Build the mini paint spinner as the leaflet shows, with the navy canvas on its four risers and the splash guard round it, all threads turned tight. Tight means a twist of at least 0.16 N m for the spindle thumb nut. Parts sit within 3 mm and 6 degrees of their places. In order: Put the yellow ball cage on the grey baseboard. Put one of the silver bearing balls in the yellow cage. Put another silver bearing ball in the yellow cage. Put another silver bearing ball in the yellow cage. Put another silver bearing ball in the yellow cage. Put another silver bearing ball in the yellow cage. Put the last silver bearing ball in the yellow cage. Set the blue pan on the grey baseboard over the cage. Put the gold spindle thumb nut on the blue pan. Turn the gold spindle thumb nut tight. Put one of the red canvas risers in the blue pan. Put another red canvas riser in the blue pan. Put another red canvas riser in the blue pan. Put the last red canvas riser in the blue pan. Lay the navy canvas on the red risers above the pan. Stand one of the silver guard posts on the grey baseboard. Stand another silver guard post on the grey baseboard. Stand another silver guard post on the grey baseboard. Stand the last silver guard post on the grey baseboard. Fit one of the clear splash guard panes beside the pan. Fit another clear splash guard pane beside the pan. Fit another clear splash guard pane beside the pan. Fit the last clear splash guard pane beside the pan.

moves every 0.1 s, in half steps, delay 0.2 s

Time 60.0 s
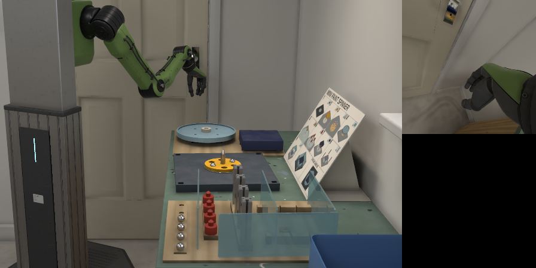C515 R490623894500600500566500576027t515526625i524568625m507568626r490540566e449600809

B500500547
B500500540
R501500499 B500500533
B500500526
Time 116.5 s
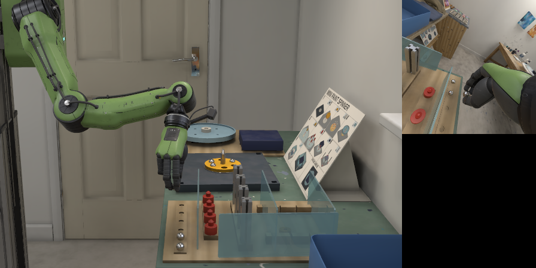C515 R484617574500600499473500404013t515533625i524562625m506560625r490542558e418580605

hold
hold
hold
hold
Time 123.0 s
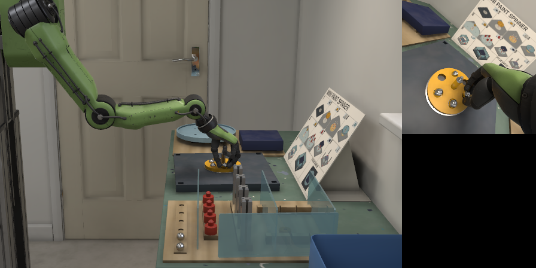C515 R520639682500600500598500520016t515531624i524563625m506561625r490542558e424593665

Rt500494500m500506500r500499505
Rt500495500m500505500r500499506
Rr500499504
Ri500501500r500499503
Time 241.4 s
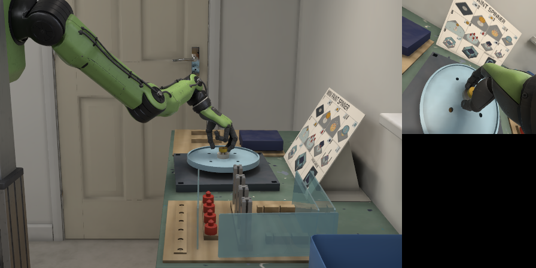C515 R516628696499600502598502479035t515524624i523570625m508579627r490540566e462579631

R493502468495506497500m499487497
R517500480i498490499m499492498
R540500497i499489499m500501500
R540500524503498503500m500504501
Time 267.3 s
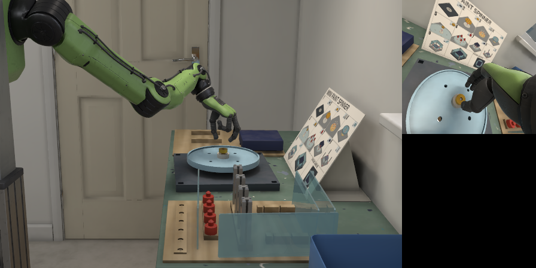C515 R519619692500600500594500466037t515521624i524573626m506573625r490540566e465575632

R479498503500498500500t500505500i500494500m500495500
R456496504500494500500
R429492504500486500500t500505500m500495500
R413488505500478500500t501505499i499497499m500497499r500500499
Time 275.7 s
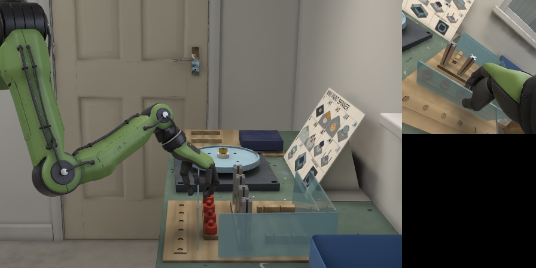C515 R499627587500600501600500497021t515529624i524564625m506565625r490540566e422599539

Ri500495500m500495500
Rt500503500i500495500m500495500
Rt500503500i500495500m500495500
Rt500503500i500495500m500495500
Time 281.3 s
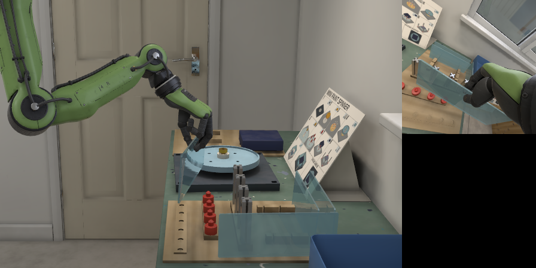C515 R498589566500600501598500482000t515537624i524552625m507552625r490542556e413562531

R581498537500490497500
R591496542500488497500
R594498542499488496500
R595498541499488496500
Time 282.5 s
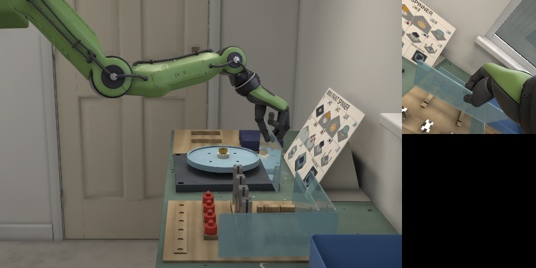C515 R545590587503600500600497503000t515538624i524552625m506553626r490543556e449549561

hold
R500498500
hold
hold
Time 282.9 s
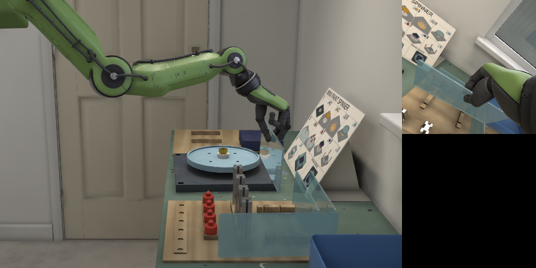C515 R545590587504600501600496503000t515538624i524552625m506553626r490543556e450549561

B500500501
Rt501509497m500494497 B500500510
B500500525
B500500534
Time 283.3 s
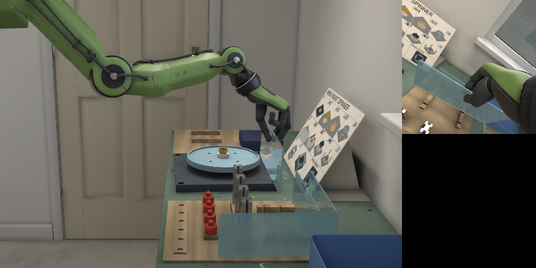C515 R545589588504600501600496504000t515538624i524552625m506553626r490543556e450549561

R500498506500500500500 B500500528
hold
R499498496
hold
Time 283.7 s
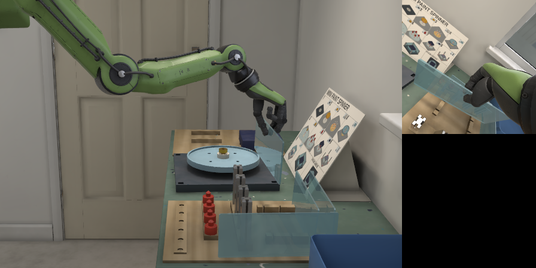C515 R545590603504600501599496512000t515538624i524552625m507552626r490543556e452549568

hold
hold
hold
R499500501
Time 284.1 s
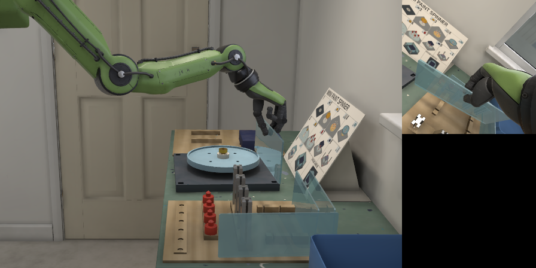C515 R545589602504600501599495511000t515538624i524552625m507552626r490543556e452549568

R499510499e500512500
R500524497e500526500
R500532500e500534500
R501524501e500528500
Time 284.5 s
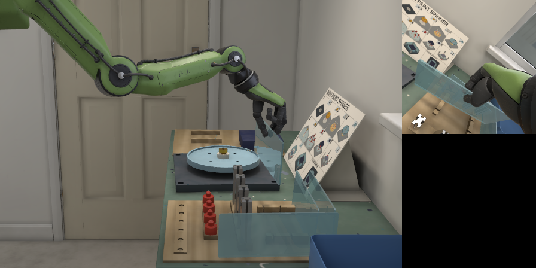C515 R545591602504600501599495511000t515538624i524552625m507552626r490543556e451550568

hold
hold
R499498499
hold
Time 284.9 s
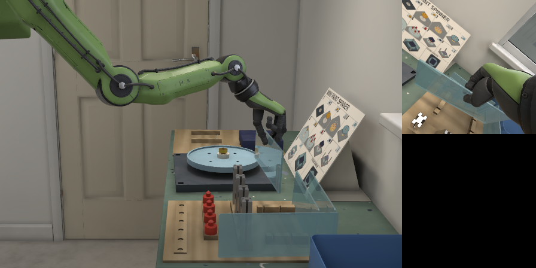C515 R545596602504600501599495511000t515538624i524552625m507552626r490543556e452555568

hold
R499492484499504499500
R499484466499508499500i499496499m499493496
R499478450497512497500
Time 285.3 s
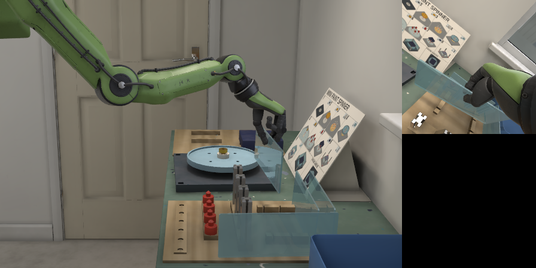C515 R545596602504600501599495511000t515538624i524552625m507552626r490543556e452555568

R500476443497512497500
R500478449497512497500
R499484463497508497500
R500490482499504499500
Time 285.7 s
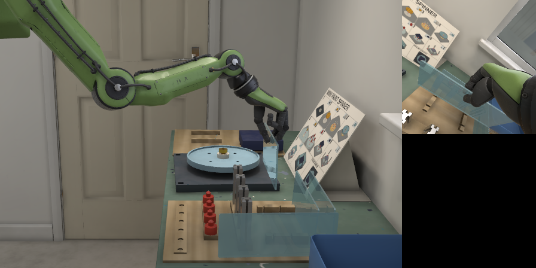C515 R545591591507600499600493503000t515537624i524552626m506552625r490543556e451556562

hold
hold
hold
hold
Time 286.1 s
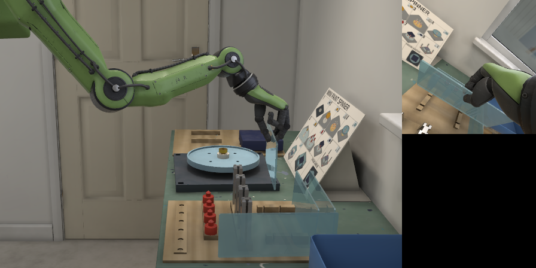C515 R545590587508600498600492500000t515537624i524552626m506552625r490543556e450556558

R500494500
R500482500e500484500
R499468501e500470500
R499466501t500510497m499495497e500466500
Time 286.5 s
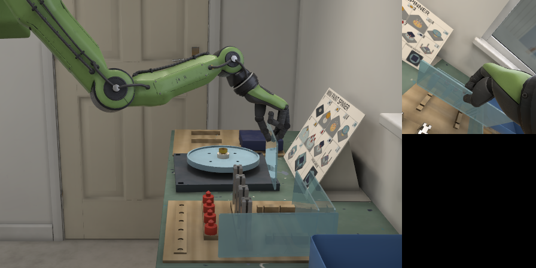C515 R545589587508600498600492500000t515537624i524552626m506552625r490543556e451556558

R499478501e500476500
hold
hold
R500500500
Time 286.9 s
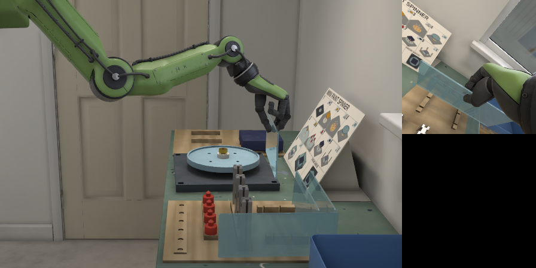C515 R545583587508600498600492500000t515538624i524552626m506552625r490543556e451550558

hold
hold
B500500496
B500500483
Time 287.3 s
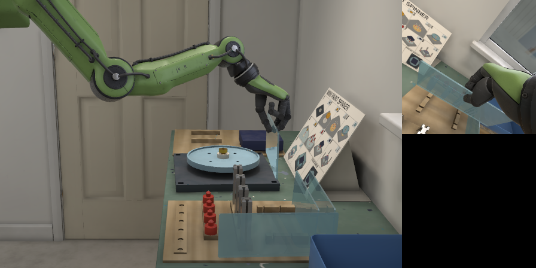C515 R545583587508600498600492500000t515538624i524552626m506552625r490543556e451550558

B500500465
R499498496 B500500454
B500500456
B500500470
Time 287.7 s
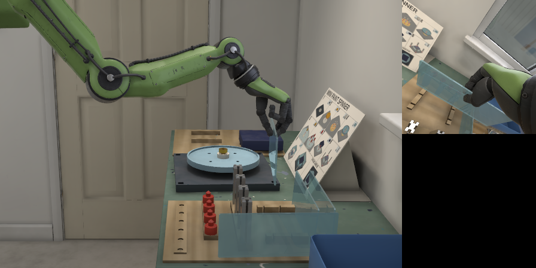C515 R545583575507600497599492493000t515538624i524552626m506552625r490543556e449550554

B500500487
R501500507
hold
hold
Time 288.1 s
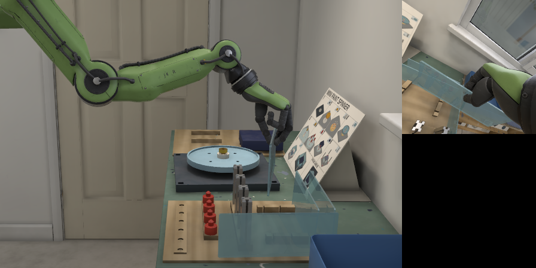C515 R543583560507600497599492486000t515538624i524553626m506552625r490543556e445550546

hold
R501502516500496500500i498495498m500495498
R502508538503492500500
R505512563503486500500
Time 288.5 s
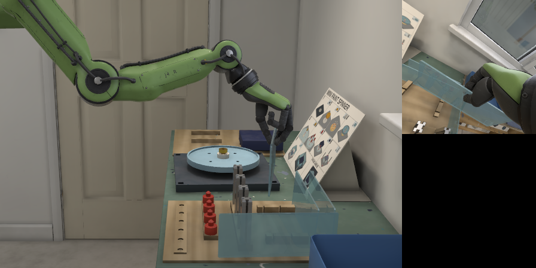C515 R543584561507600497599492486000t515538624i524553626m506552625r490543556e445550546

R507514577504484499500
R505516581506482500500
R503516575506484500500
R502512560504488499500
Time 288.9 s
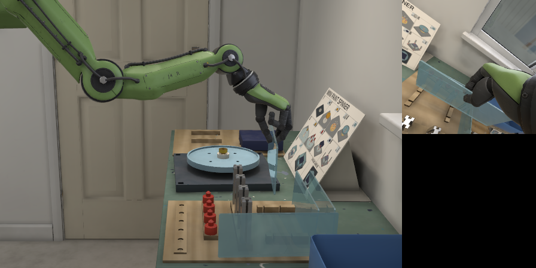C515 R544586573507600500600493495000t515538624i523552626m506552626r490543556e446550553

R502508541503492500500
R501502523
hold
hold
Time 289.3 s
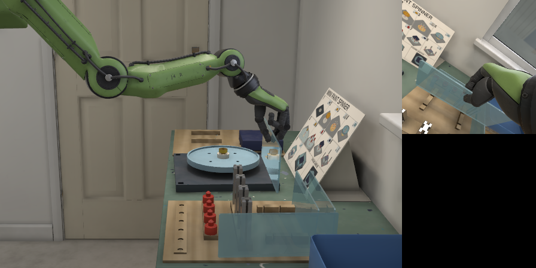C515 R545589587507600504600493505000t515538624i523552626m506552626r490543556e447549561

hold
hold
R499500496500502497500
R499500493502502496500
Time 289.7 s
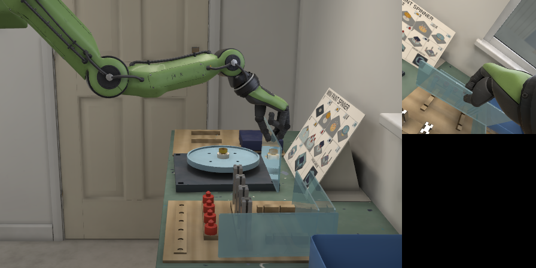C515 R545589587507600504600493505000t515538624i523552626m506552626r490543556e447549561

hold
R500498497
hold
hold
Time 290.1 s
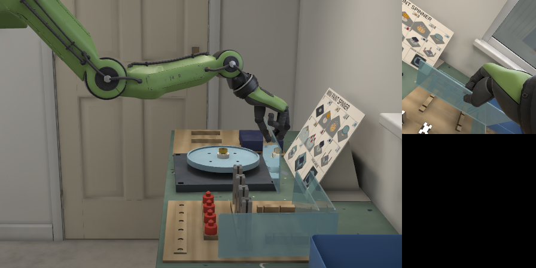C515 R545589586509600505600491504000t515538624i523552626m506552626r490543556e447549560

hold
R500506500e500508500
R500520500e500520500
R500534500e500534500
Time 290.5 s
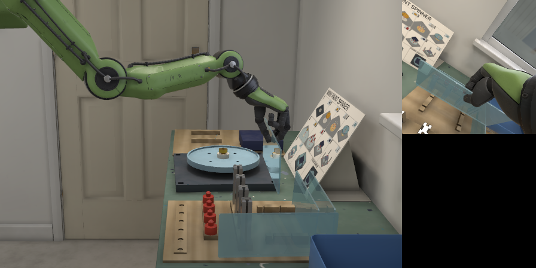C515 R545590586509600504600491504000t515538624i523552626m506552626r490543556e447549560

R499544501e500540500
R499548501e499542501
R499544501e500540500
R500538500t499509497i500495498e500540500
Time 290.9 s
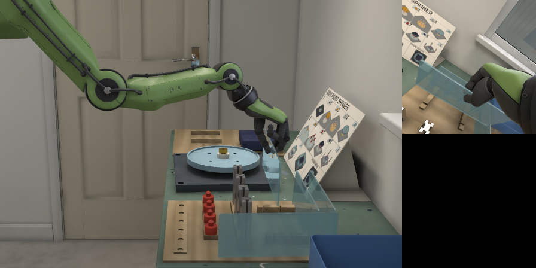C515 R545598586508600504600491504000t515538624i523552626m506552626r490543556e446556560

R500540500e500540500
R500540500500502500500e500540500
R500536500e500540500
R500538500e500542500
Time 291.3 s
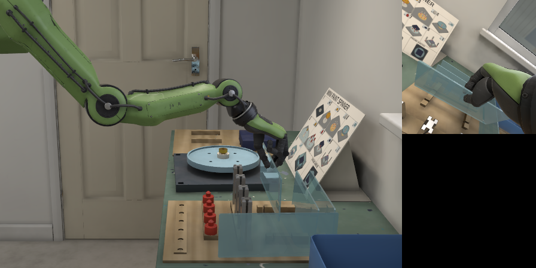C515 R545607586508600505600491504000t514538624i524552625m506552626r490543556e446565560

R500538500e500542500
R499538501500500500500e500542500
R499528501e500540500
R499514501e500526500
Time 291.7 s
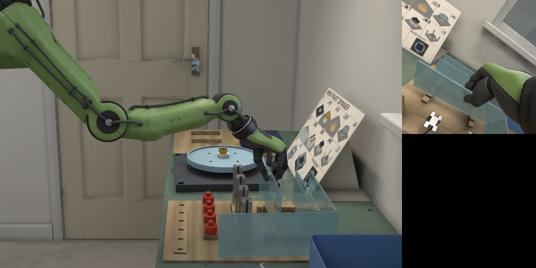C515 R545616586508600505600491503000t514538624i524552625m506552626r490543556e446574560

hold
hold
hold
R500500500
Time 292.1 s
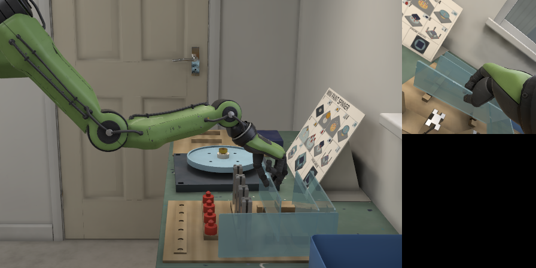C515 R545619586508600505600491503000t514538624i524552625m506553626r490543556e447579560

hold
R501498499500502500500
R501498499503504500500
R500498497504506502500t501510497m500494497
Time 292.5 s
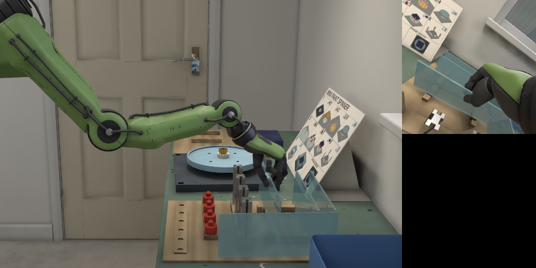C515 R545619586508600505600491503000t514538624i524552625m506553626r490543556e447579560

R502496496503506503500
R503496497501504501500
R500498500
hold
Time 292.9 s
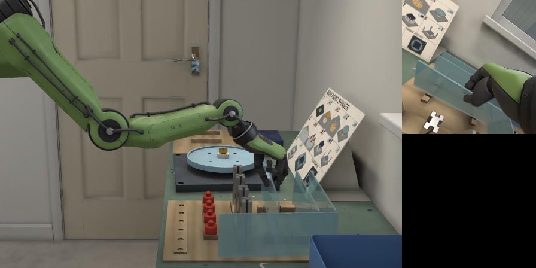C515 R546619585507600507600493499000t515538624i524552625m507552626r490543556e447579560

hold
hold
hold
hold
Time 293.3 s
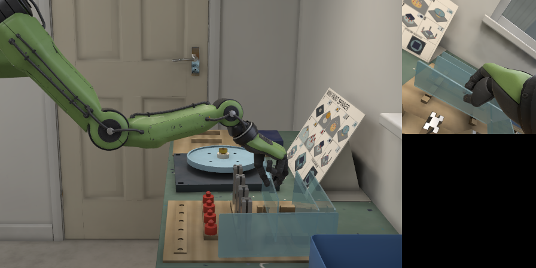C515 R545619585507599507600493499000t515538624i524552625m507552626r490543556e447579560

R499500501
R499500501500498500500
hold
R499498501500500500500
hold
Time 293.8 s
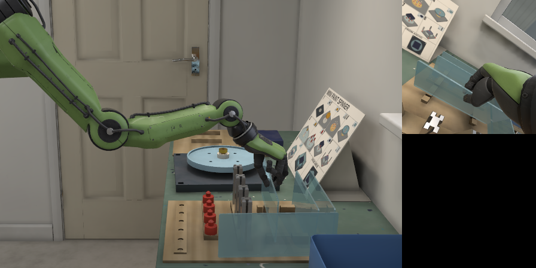C515 R545619585507600507600493499000t515538624i524552625m507552626r490543556e447579560

hold
R500500500
R500502500
hold
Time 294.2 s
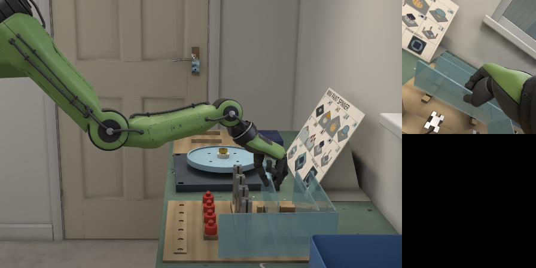C515 R545619585507600507600493499000t515538624i524552625m507552626r490543556e447579560

R500500500
R500502500
R500504500
R500506500
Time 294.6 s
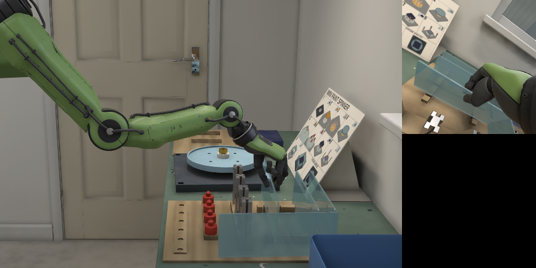C515 R545619585507600507600493499000t515538624i524552625m507552626r490543556e447579560

R499506501
R499506501
R500506500
R500506500
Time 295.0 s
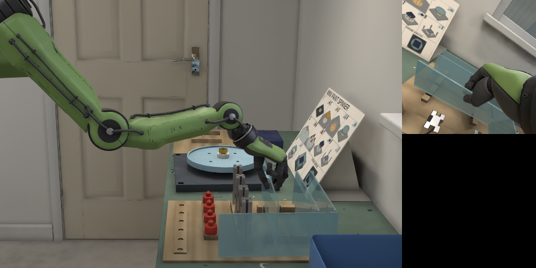C515 R545621585507600507600493499000t515538624i524552625m507552626r490543556e447579560

R500504500
R499504501
R499504501
R500506500
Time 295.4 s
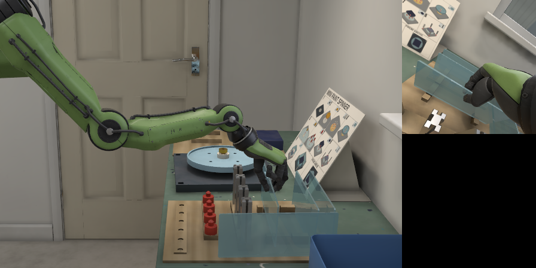C515 R545622585507600507600493499000t515538624i524552625m507552626r490543556e447579560

R500506500
R500506500
hold
R497506500
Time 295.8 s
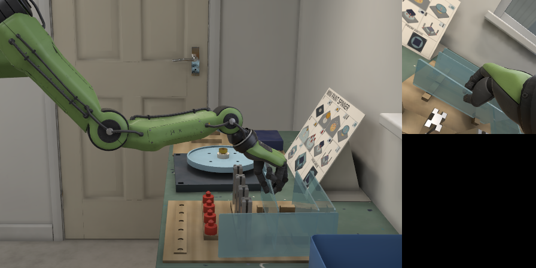C515 R545623585507599507600493499000t515538624i524552625m507552626r490543556e447579560

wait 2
R500502500t502510496i498496498m499494496
R500498500
R500494500
R500490500
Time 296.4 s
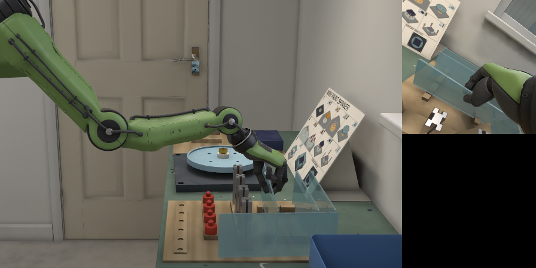C515 R545623585507599507600493499000t515538624i524552625m507552625r490543556e447579560

hold
hold
hold
R501498501499500501500
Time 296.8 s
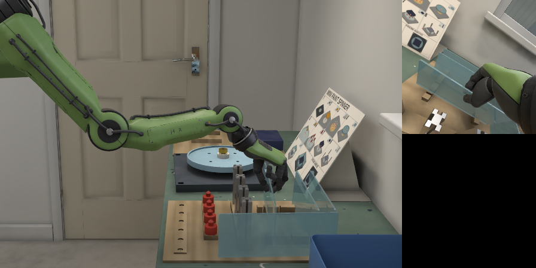C515 R545622585507600507600493499000t515538624i523552625m506552625r490543556e447579560

R500498503497498503500
R498496504497496503500
R498498504497496503500
hold
